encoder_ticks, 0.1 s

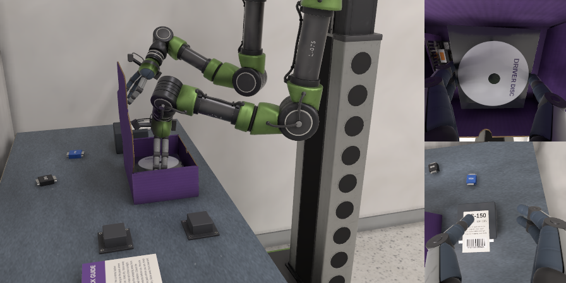R joints 36 -6 122 55 -105 61, 480 -340 164, 61 0 -79, 0 -100 0, 75, tips 0 -47 146, 12 45 147, -12 45 147. L joints -23 -2 106 36 -84 108, 443 0 53, 13 -1 -99, -9 -100 0, 121, tips 0 68 145, 12 -71 146, -12 -70 147. Torso joints 610. Base. Camera 624 1244 594, -25 -90 -36, -96 27 0
2456,1980,3435,2678,852,2741,75,0,-47,146,12,45,147,-12,45,147,1781,2030,3255,2453,1092,3282,121,0,68,145,12,-71,146,-12,-70,147,610,0,0,2048

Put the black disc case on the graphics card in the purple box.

2456,1980,3435,2678,853,2741,75,0,-47,146,12,46,147,-12,46,147,1781,2026,3233,2455,1115,3266,106,0,56,148,12,-61,149,-12,-60,150,610,0,0,2048
